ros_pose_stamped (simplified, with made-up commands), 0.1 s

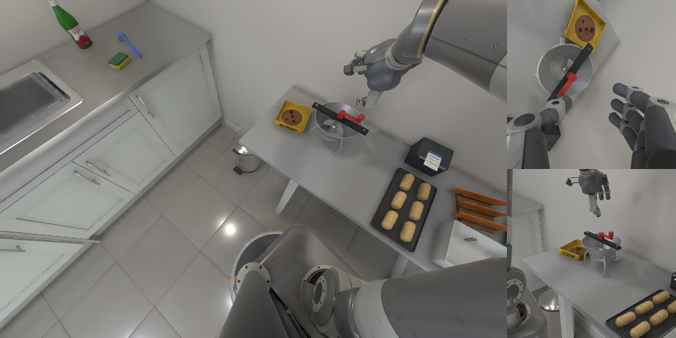R 563 332 1166, 44 29 -85, 56 65 51, 70, tips 0 -47 176, 30 45 178, 0 46 178, -30 45 178. Camera -19 202 1577, 29 32 -90, 74 -67 0
pose: {position: {x: 0.5627, y: 0.3317, z: 1.1664}, orientation: {x: 0.352, y: 0.895, z: 0.224, w: 0.158}}
gripper: {position: 0.0696}
thumb: {thumb_x: 0.0000, thumb_y: -0.0472, thumb_z: 0.1758}
index: {index_x: 0.0303, index_y: 0.0453, index_z: 0.1778}
middle: {middle_x: 0.0000, middle_y: 0.0457, middle_z: 0.1782}
ring: {ring_x: -0.0303, ring_y: 0.0451, ring_z: 0.1781}

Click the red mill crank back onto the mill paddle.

finished: true
